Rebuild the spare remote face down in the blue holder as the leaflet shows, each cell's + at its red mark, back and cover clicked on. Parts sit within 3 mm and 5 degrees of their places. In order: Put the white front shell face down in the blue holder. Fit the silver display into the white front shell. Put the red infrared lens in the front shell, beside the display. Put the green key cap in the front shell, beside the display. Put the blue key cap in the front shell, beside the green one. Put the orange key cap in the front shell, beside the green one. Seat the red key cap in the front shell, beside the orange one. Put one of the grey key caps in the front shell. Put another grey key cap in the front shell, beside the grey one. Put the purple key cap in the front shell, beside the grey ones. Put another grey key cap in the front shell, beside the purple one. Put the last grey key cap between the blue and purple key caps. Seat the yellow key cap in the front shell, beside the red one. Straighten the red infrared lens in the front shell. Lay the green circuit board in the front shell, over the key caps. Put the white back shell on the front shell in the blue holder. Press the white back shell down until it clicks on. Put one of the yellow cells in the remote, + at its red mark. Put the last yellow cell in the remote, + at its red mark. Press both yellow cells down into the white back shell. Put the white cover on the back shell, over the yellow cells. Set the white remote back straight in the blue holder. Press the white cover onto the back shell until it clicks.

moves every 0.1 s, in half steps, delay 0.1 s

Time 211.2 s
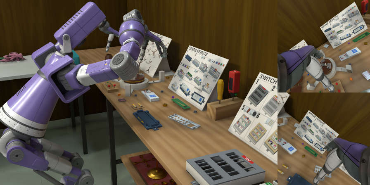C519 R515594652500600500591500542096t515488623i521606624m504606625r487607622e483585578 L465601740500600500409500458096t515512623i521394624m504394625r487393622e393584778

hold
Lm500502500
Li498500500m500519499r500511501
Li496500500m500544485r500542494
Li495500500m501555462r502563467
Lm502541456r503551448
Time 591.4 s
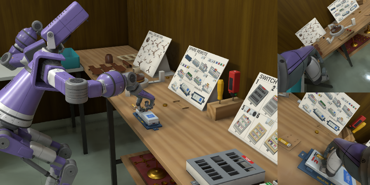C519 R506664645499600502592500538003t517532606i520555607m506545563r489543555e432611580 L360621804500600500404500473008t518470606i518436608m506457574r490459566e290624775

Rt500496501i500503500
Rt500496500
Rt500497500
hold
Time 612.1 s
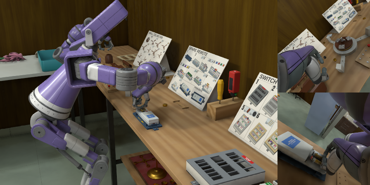C519 R499662648500600500405500469000t517541606i520550607m507544567r490542559e484605599 L443621815500600500400500499008t518470606i518436608m506457574r490459566e367624806

R522488483m500500497e500474503
R528496480m500501498r500500498e501478501
R525504483m500501498r500500499e500486503
R515510490e503496503
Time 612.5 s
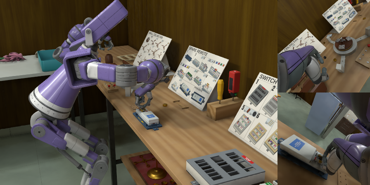C519 R504661644500600500405500469000t517541606i520550607m507544564r490543556e484602599 L442621815500600500400500499008t518470606i518436608m506457574r490459566e368624806

R509510495
R500516500t504519486i504483486m500501499r500501499
R500510503t503515490i503487490m500501497r500501498
Rt502510493i502491493r500501498
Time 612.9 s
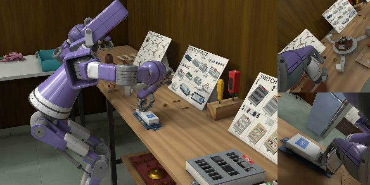C519 R505662643500600500405500469000t517541606i520550607m507545562r490544556e484601600 L442621815500600500400500499008t518470606i518436608m506457574r490459566e367624806

Rt503516488i503485488m500500499
R500498500t504520485i504482485m500500501r500500501
R500486500
R500482500m500500502
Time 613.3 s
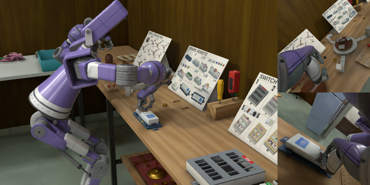C519 R505662644500600500405500469000t517541605i520550607m507546561r490544555e484601599 L443621815500600500400500499008t518470606i518436608m506457574r490459566e367624806

Rt504521485i504481485
hold
Rr500499500
hold
R500494500
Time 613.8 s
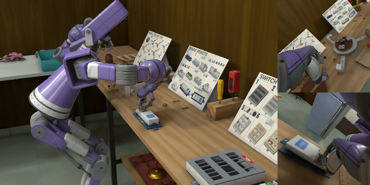C519 R505660644500600500405500469000t517541606i520551607m507546562r490543555e484601599 L443621815500600500400500499008t518470606i518436608m506457574r490459566e367624806

R501484501500502500500t503517488i503484488m500500498r500501498
R505466503500510500500t503512492i503488492m500501497e497478500 Le501500501
R511446506500524500500t502507495i502493495r500501498e494460502
R515442508500542500500t501502497i501497498m500501498r500501498e490464498
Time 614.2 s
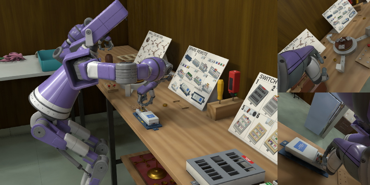C519 R506654644500600500403500477000t517541606i519550607m507547560r490544554e484596600 L443621815500600500400500499008t518470606i518436608m506457574r490459566e367624806

R518454511500560500500t501499499i501501500m500499501r500501500
R519474510500570500500m500498504r500499503
R516490510500572500500m500498506r500498505
R515498508500574500500m500499505r500498505
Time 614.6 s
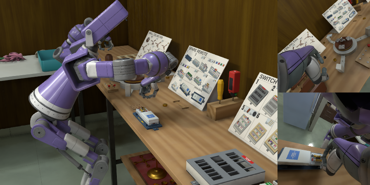C519 R510647646500600500403500523000t517539605i520552607m507545563r490543556e481595597 L443621815500600500400500499008t518470606i518436608m506457574r490459566e367624806

R515500508500576500500t501508495i501492495m500499504r500499504
R515502508501576499500t503516489i503485489m500500502r500500501
R514500507501574499500t503518487i504484487m500501498r500501498e459506469
R516506510501572499500t503514491i504487491m500500497e462506472
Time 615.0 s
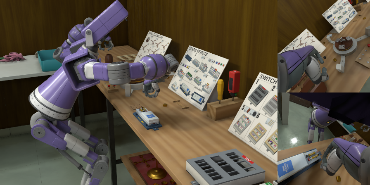C519 R513647648500600500428500570000t517540605i520550606m507544566r490542559e474597592 L443621815500600499400500499008t518470606i518436608m506457574r490459566e367624806

R522516513500568500500t501509494i502493495m500500497r500501497e470510478
R526526514501556501500t501504497i502497498m500500497r500501498e484512488
R525528513501538499500t500499500i501502501r500501498e492508494
R516522510501522499500t500498500m500501499r500500499
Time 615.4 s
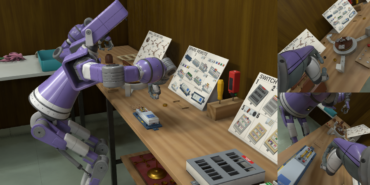C519 R518651651500600500462500592000t518540605i521551606m507545562r490543555e470599589 L443621815500600500400500499008t518470606i518436608m506457574r490459566e367624806

R507512505i499502501m500500502r500499502
Rt501503498i500497498m500499505r500498504
Rt502512493i502489493
Rt503519487i503483486m500500502r500500501
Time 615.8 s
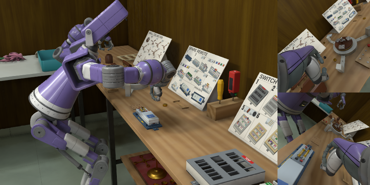C519 R519653651500600500466500594000t517540604i520551606m507544566r490542559e470599589 L442621815500600500400500499008t518470606i518436608m506457574r490459566e367624806

Rt503519487i504483486m500501498r500501499 Lt500501502i500499502
Ri505485487r500501498 Lt500506508i499491510m499499511
Rt504517487m500501498r500501498 Lt501519517i501476517m498487534
Rm500500498 Lt500532516i504465513m498458547
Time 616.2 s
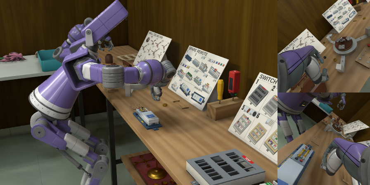C519 R519653651500600500465500594000t517541604i520551606m507545564r490543557e470599589 L443621815500600500400500499021t518477615i517425620m505456589r490459566e367624806

Rt503516487i505485487 Lt498532509i505470505m500445538
Ri505486487r500500499 Lt498523501i506484499m502452516
Rt503515487 Lt497512498i503494499m502473502
hold
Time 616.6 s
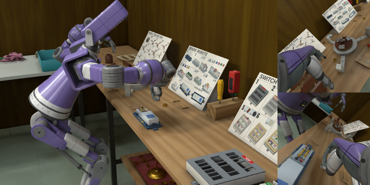C519 R519653651500600500465500594000t517541603i520551605m507545563r490543556e470599589 L443621815500600500400500499096t516510624i523395624m506398626r490459566e367624806

Ri505487488
Rt502513490i504489490m500501499r500501499
R497494497t502508493i504493494m500501497r500501498 L509502498500502500500t500495501i500508501m500505500
R493482493t501504496i503496497r500501498 L527504495500504500500t500489501i500512501m500511500
R477470480500502500500t500499499i501501500m500501497r500501498 L555508489500506500500t500488501i500513501m500512500
